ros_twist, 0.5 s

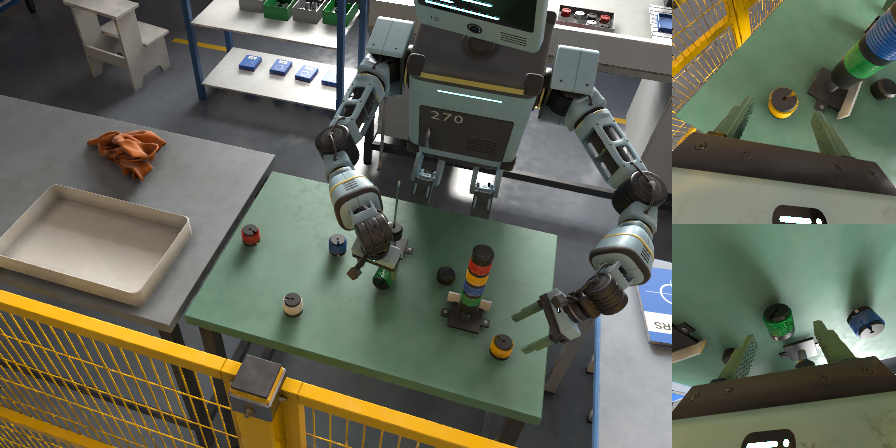R 570 -121 887, -31 3 -95, -14 -99 2, 77. L 651 253 882, 25 -68 -69, -94 -35 0, 78. Base. Camera 1543 65 2063, -67 -21 -72, -30 95 1

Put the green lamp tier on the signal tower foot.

right_twist: {linear: {x: -0.003, y: 0.011, z: -0.016}, angular: {x: -0.01, y: 0.04, z: -0.05}}
right_gripper: {position: 0.077}
left_twist: {linear: {x: 0.000, y: 0.000, z: 0.000}, angular: {x: 0.00, y: 0.00, z: 0.00}}
left_gripper: {position: 0.078}
cmd_vel: {linear: {x: 0.000, y: 0.000}, angular: {z: 0.000}}
